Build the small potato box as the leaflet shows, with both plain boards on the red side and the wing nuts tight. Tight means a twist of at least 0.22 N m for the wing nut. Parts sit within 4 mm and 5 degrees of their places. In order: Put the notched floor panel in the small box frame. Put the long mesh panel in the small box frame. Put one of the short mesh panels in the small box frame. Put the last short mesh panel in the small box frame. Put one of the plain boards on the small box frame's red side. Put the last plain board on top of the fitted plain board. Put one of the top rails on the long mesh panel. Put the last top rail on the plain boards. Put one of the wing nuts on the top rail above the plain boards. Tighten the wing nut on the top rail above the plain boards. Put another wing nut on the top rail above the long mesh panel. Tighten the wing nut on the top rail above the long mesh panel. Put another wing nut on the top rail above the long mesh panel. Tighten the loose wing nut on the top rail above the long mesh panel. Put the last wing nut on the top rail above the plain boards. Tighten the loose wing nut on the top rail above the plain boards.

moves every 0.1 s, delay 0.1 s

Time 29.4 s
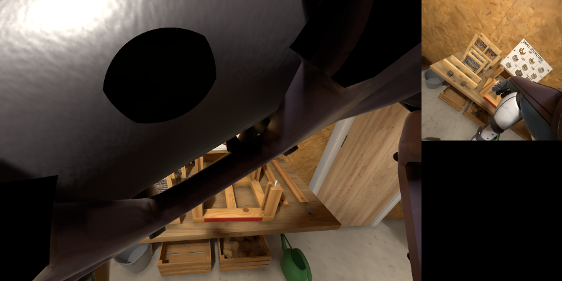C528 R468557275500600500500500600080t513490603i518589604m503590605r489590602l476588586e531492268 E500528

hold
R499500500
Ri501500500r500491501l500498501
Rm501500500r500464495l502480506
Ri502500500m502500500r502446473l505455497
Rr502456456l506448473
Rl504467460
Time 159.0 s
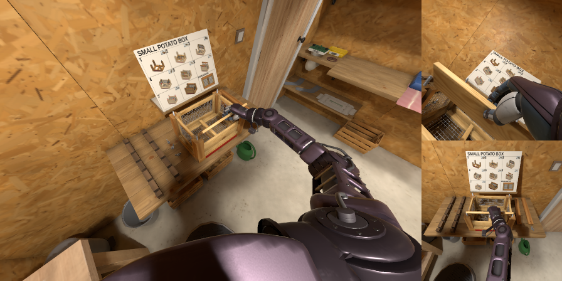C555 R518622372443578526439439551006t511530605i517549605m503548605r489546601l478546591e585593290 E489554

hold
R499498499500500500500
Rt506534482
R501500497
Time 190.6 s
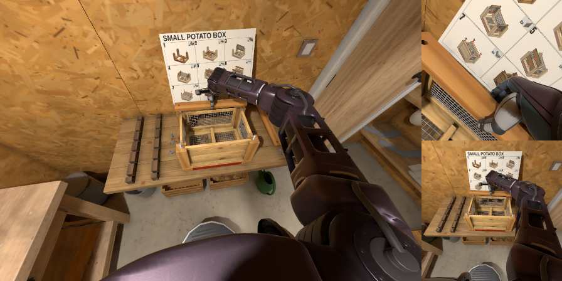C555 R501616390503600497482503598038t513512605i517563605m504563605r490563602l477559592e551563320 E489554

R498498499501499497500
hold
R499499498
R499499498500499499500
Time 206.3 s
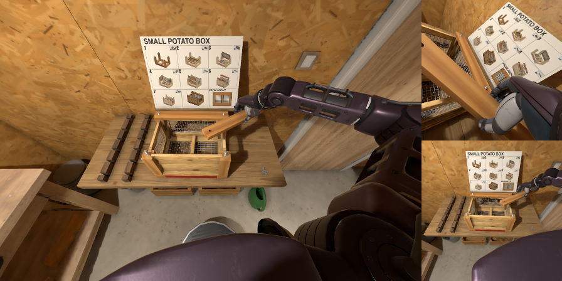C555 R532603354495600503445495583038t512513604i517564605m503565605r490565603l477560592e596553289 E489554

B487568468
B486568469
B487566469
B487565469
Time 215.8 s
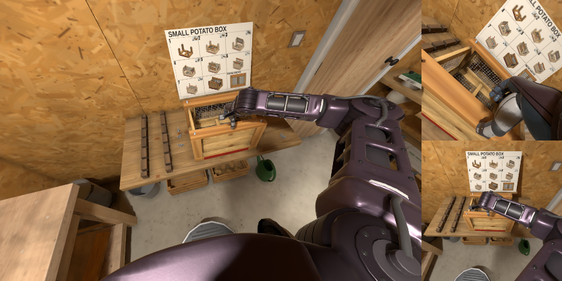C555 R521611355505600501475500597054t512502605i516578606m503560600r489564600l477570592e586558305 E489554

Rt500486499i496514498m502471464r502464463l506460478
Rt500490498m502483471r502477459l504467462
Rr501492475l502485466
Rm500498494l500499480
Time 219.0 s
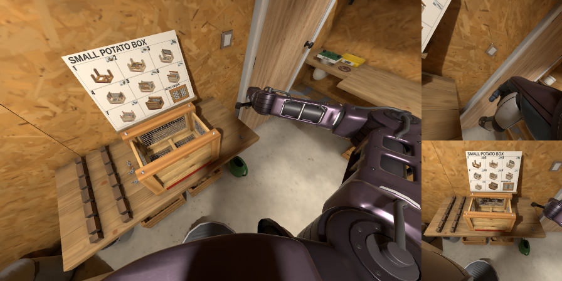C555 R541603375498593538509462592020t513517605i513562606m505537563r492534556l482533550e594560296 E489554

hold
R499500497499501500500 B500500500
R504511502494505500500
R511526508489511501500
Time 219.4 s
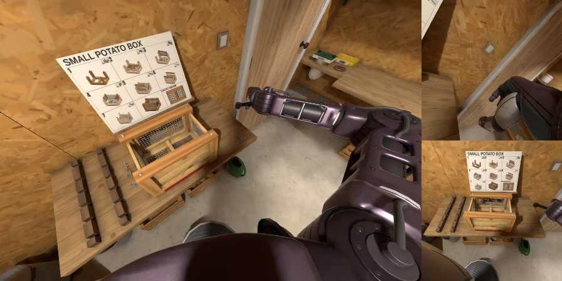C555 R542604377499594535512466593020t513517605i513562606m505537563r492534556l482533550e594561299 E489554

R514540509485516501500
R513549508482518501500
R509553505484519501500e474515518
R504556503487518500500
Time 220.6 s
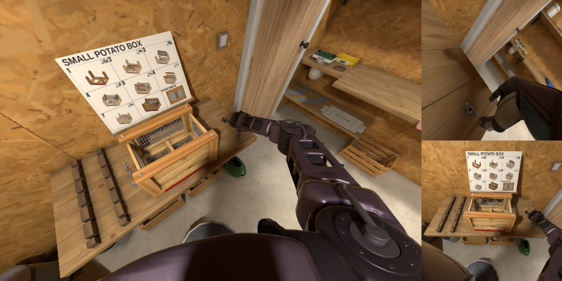C555 R545659378506600495563501578020t513517605i513562606m505537563r492534556l482533550e562584310 E489554

R499499499
hold
R499502499
R500513501
R501524502e481511500
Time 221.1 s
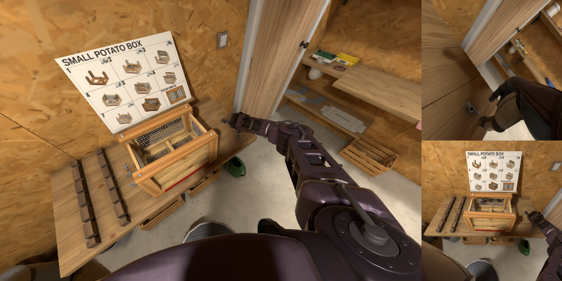C555 R545662378506600495563501578020t513517605i513562606m505537563r492534556l482533550e560586310 E489554

R501525500
R500520499
R500511498
hold
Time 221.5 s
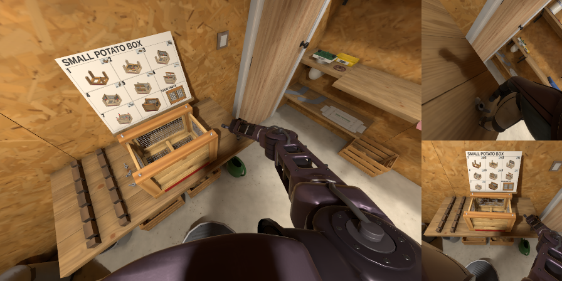C555 R546671378506600495563501578020t513517605i513562606m505537563r492534556l482533550e553591310 E489554

hold
hold
Rt500506500i500494500
hold
Rt500506500i500493500
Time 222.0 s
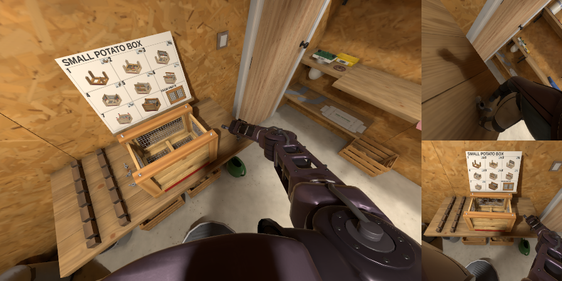C555 R546671378506600495563500578016t513519605i513560606m505537563r492534556l482533550e553591310 E489554

Rt500506500i500493500
Ri500493500
Rt500505500i501493500
Rt500506500i501493500
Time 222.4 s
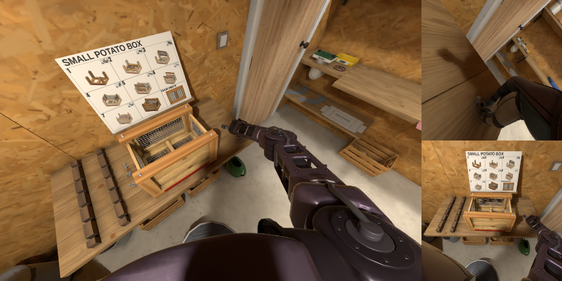C555 R546671378506600495563500578005t513526605i513551606m505537563r492534556l482533550e553591310 E489554

Rt500506500i501493500
Rt500506500i501493499
Rt499506500
Rt500503499i501496499m500500499
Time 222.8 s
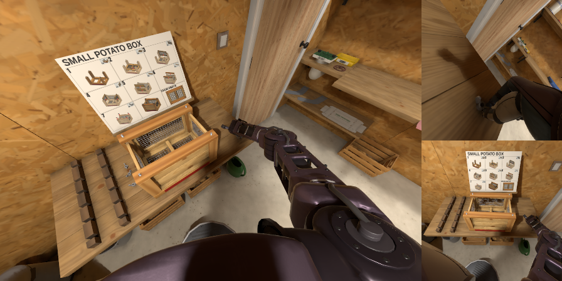C555 R546671378506600495563500578000t513531605i514544606m505537563r492534556l482533550e553591310 E489554

Rt501508497i501492497r500500499l500500499
Rt502512495i502487495m500500497r500500497l500500498
Rt502514494i502486494
R499497499i502487495m500500497l501500498
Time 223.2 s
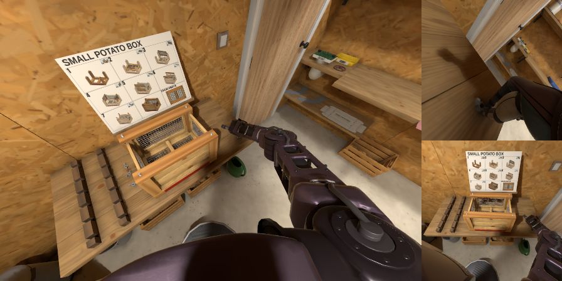C555 R546671378506600495563500578000t513532605i515543606m505537561r492534554l482533549e553591310 E489554

R499487500t501512495m500500497r500500498l501500498
R499477500t502512496r500500498
R499476500i499486494m500500497r500500498l500500498
R499481500500499500500
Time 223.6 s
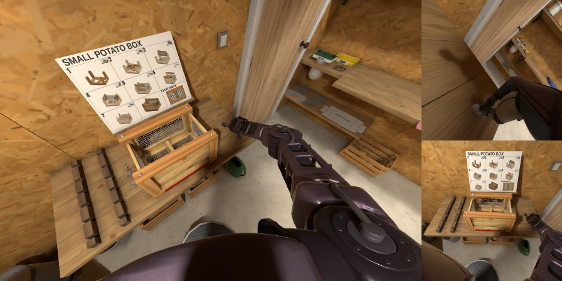C555 R545663379506600495563500578000t511534604i517543606m505537557r492534551l483533546e558587310 E489554

R499489499t505511496m500500497r500500498l500500498
Rt507512496i502488495r500500498
hold
Rm500501498r500501498l500501499
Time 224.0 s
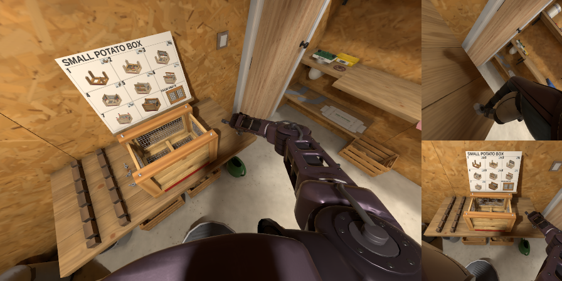C555 R545661379506600495562500578000t511532604i517542605m505537555r492533549l482533545e560585311 E489554

R500497499t506513495i498488494
R500484501502496500500
R501467503503491500500e525480500
R503452505504486500500e533471499
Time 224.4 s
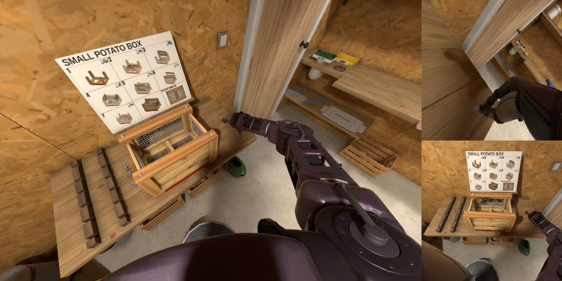C555 R546654380506600498557498582000t512533604i517543605m505538553r492534548l482534544e566581311 E489554

R504443506505482500500t507512496r500501499l500501499e537468495
R503438505506479500500e537468491
R500438503506476499500e534469488
R493443497505469497500e531471486
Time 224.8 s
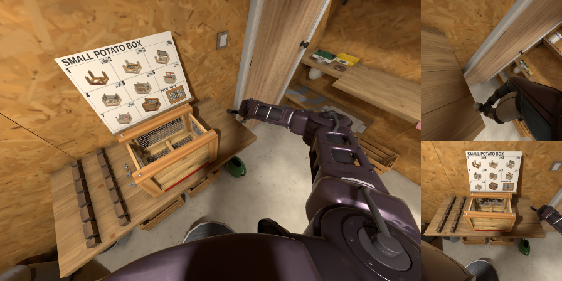C555 R547632383506600507534491594000t513533604i517543605m505538553r492535547l482535543e581567307 E489554

R487451490505463496500e529475484
R482464484504460494500e525481483
R478475479503459493500e519483486
R475482477502459493500
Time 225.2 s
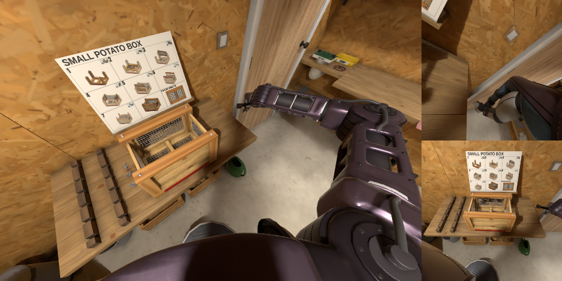C555 R540612377507598519471484594000t513533604i517543605m505538553r492535547l482535543e591558301 E489554

R473485477501459493500
R471488477500458494500
R469491476499458495500
R467494476498458495500
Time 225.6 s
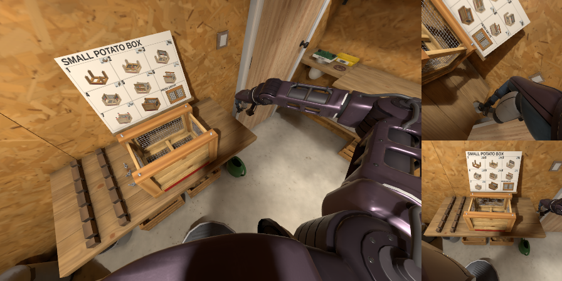C555 R530606369505597523425488565000t513533605i517543605m505538553r492535547l482535543e593552300 E489554

R465497477496459496500
R463498477495459496500
R462499476494458496500
R461500475493458496500
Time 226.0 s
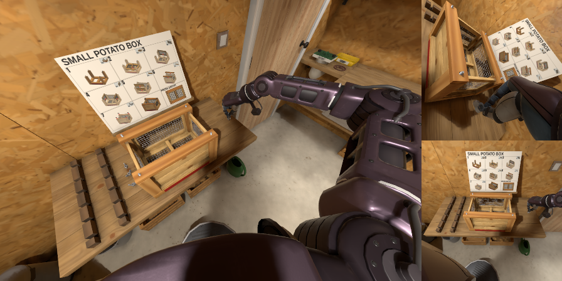C555 R513605357498598518400498502000t513533605i517543605m505538553r492535547l482535543e585553307 E489554

R462501476494460497500e461505525
R467503479495465497500
R474507483496472497500
R484513489497483498500
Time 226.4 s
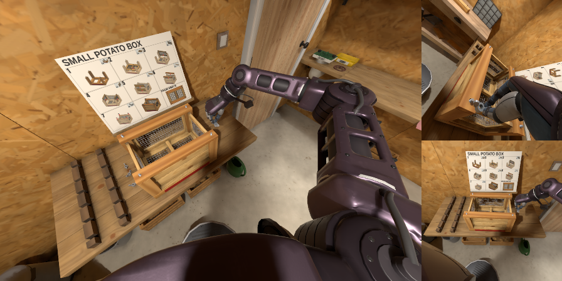C555 R500607348496600508413501451000t514533605i517543605m505538553r492535547l482535543e569556316 E489554

R494516495499494499500
R499511498
R499503498500500500500
hold
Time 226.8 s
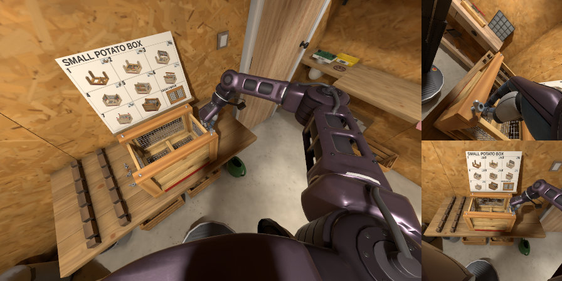C555 R498612347496600507416501446000t514533605i517543605m505538553r492535547l482535543e567559316 E489554

hold
hold
hold
R500500499t506519492i501481491r499501500
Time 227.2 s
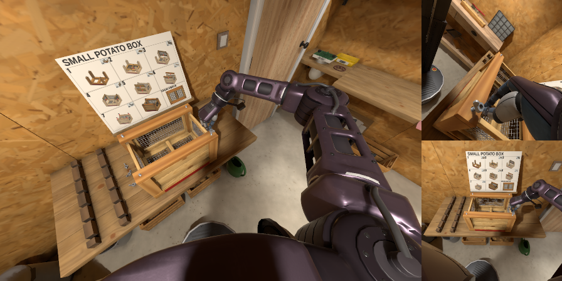C555 R498612347496600507416501446000t514533605i517543605m505538553r492535547l482535543e567559316 E489554

R500502498t506521490i501479489
R499503497t507521490i502479490
R499503498
R499503499i504479490
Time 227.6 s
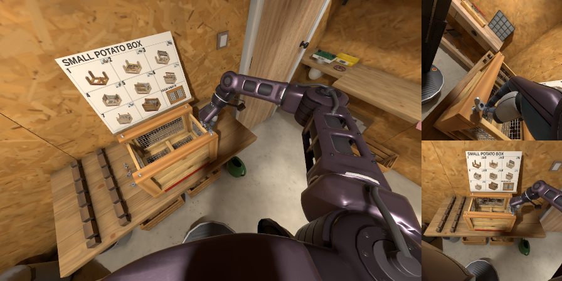C555 R498613347496600507416501446000t515534604i514544606m505538553r491536547l482535543e567560316 E489554

R499503499
R499503498t502520491
R499503498t498519492
R499503499
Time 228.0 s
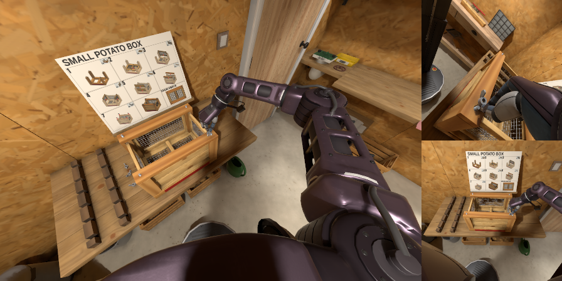C555 R498615347496600507416500446000t521535604i514542605m505538553r491536547l482535543e567561316 E489554

Rt495518492
R499499499
hold
R499500499t493518492i504479489
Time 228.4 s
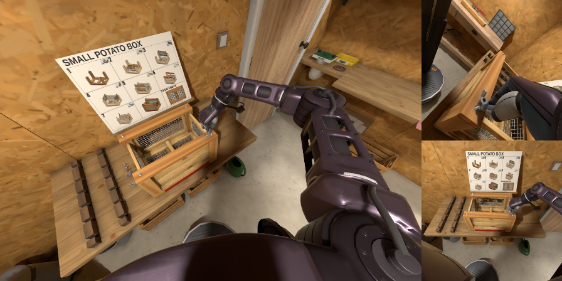C555 R498615347496600507416501446000t521535604i514543605m505538553r491536547l482535543e566561316 E489554

hold
hold
hold
R499491498t492518492
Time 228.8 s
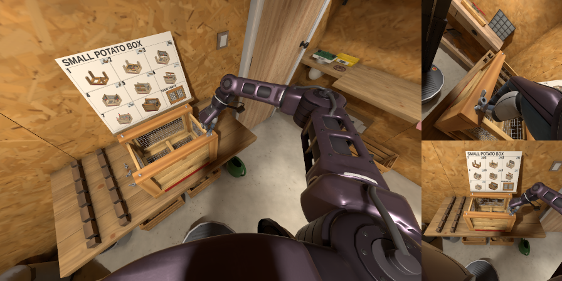C555 R498615347496600507416501446000t521535604i514542605m505538553r491536547l482535543e566561316 E489554

R498484497
R491485492t491517492
R483492487
R479498484t490518492i504478489
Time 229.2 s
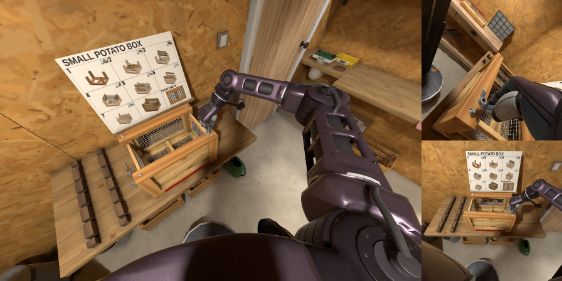C555 R496610345496600507416501446000t520535604i514542605m505538553r491536547l482535543e566558317 E489554

R479502484
R486506489t489517492
R493508494
R498509497
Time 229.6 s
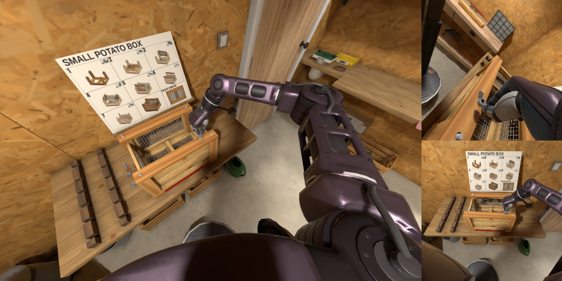C555 R489612340497600507416501446000t516534604i514544606m505538553r491536547l482535543e564560317 E489554

R500508498
R500507499t498518492i504476488e500500500
R499507499t508518493
R498504499t508504500i500502501m500500501l500500501
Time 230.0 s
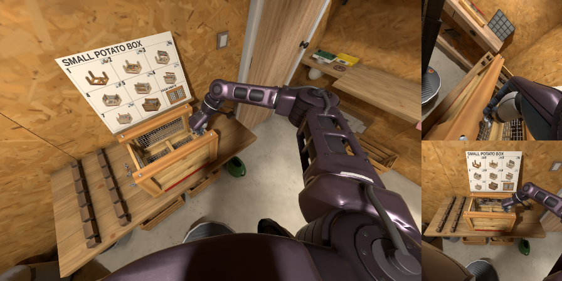C555 R489616340496600507416501446000t506545599i517526598m505538553r491536547l482535543e563561317 E489554

Rr500500501
Rt506500501i499506503m500499502
Rt506499501i499506503m500499502r500499502l501499501
Rm500499503r500499502l501499502
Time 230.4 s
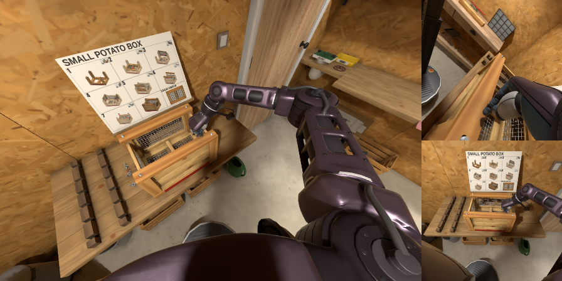C555 R489616340496600507416501446000t508544600i516529600m505538554r491536548l481535544e563561317 E489554

Rt507511495i502493496m500500501r500500501l501500501
Rt507509496i501495497m500500501
Rt506498500i499506502m500499503r500500502l500500501
Rt505485504i497520506m500500504r500498503l500499504
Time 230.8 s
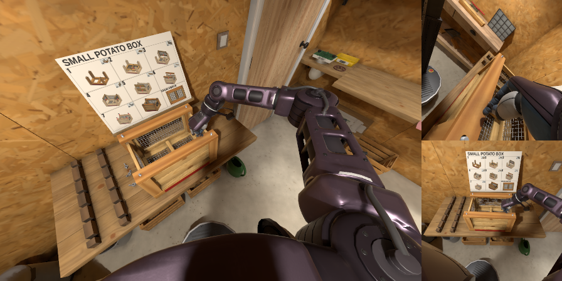C555 R489616340496600507416501446000t508545600i517528599m505538555r491535550l482534545e563561317 E489554

Rt504481505i496524506r500499503l500499503
Rt505484504m500500505l500500502
Rr500500502l500500501
Rl500500501
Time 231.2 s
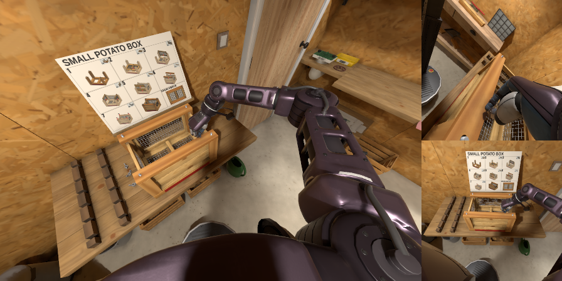C555 R489616340496600507416501446003t512528604i513551605m505537562r491534553l482534548e563561317 E489554

Rr500500502l500500501
hold
Rr500500501
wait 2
Rt500504500i501495500l501499501
hold
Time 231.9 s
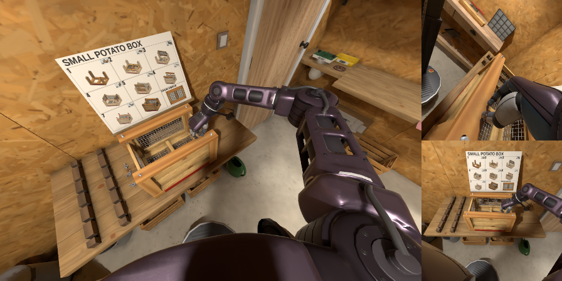C555 R489616340496600507416501446003t513528604i513551606m505537562r491534555l482533550e563561317 E489554

Rt500504500i501495500
Rt499504500i500495500
Rt499504500i500495500
Rt500504500i501495499
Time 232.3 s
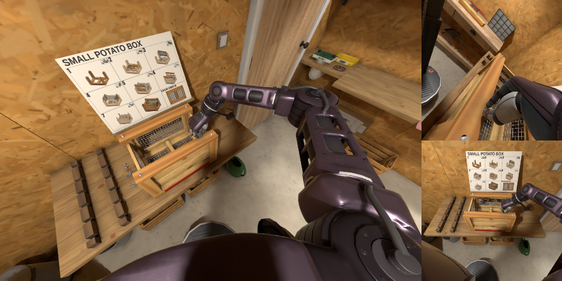C555 R489616340496600507416501446000t512533604i514545606m505537562r491534555l482533550e563561317 E489554

Rt500504500
Rt501502499i501496499
Rt501506498i501492498m500500498r500500499l500500499
Rt502511495i502487495m500500497r500500497l500500498
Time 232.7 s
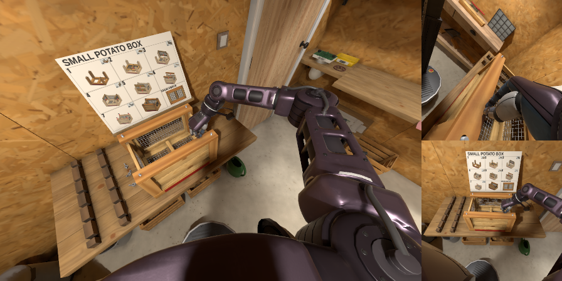C555 R489616340496600507416501446000t513534604i515542605m505537561r491534555l482533550e563561317 E489554

R499496499t501512496i502487495l501500498
R500488499m500500497l501500498
R503485501m500500497r500500498l501500498
R509489506t502509497i498492497r500500498l500500498
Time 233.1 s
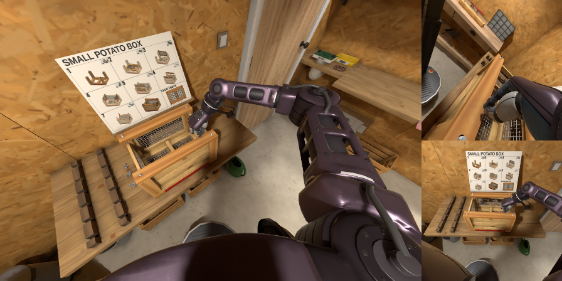C555 R489612340496600507416501446000t512535604i518540605m505537558r492534552l483533547e564559317 E489554

R514495510t501506498i497497498m500500497r500500498l500500498
R516498511t501506499m500500499r500501499l500501499
R516500511i499497499m500500501r500501501l500501501
R513501509t502505499i500499500m500500503l500500502
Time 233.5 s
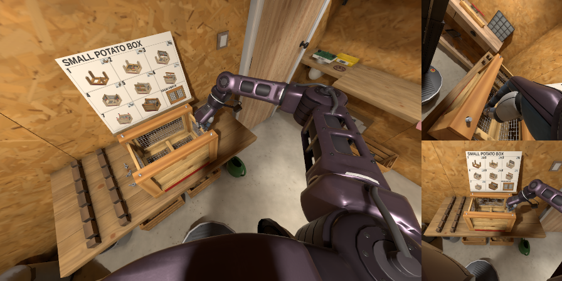C555 R496611345496600507416500446000t511533605i515541605m505537556r492534551l482534546e567559316 E489554

R508500506t501504499i499501500m500500504r500500503l500500503
Rt502510497i501493497
R500499499t502512496i501490496m500500499r500500499l500500499
Rt502503499i499500500
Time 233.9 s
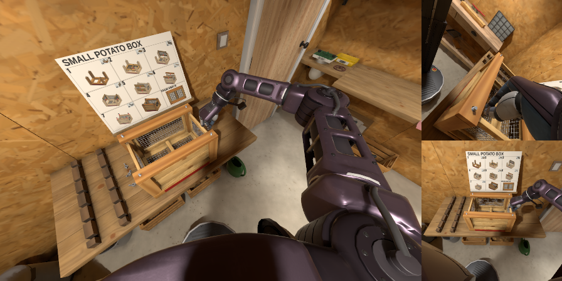C555 R499611347496600507416500446000t510534605i514540604m505537559r492534553l482533548e567560316 E489554

Ri500502501m500499500r500499500l501500500
R499500499m500500503r500500502l500500502
Rt503515495i502488495m500500501r500500501l500500501
Rt502515495i502486495m500500498r500500498l500500498
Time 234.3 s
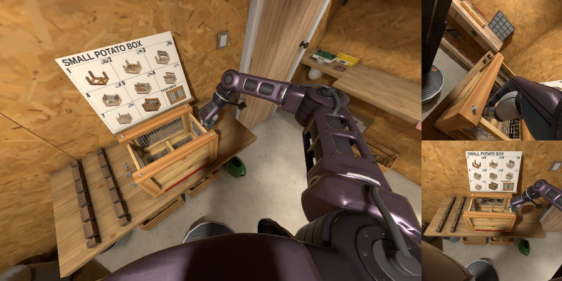C555 R499612347496600507416501446000t511535604i514542605m505537560r492534553l482533548e567560316 E489554

hold
Rt503511496i502489496m500500497r500500498
Rt503501500i499501500r500501499l500501499
Rm500500501r500501501l500500501
Rm500500503r500500503l500500502
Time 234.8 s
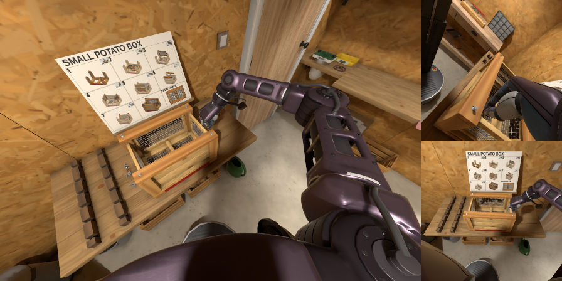C555 R499612347496600507416501446000t511533605i515541605m505537557r492534551l482534546e567560316 E489554

Rm500500504l500499503
Rt502504499m500500503r500499503
Rm500500502
Rm500500502l501500501
hold
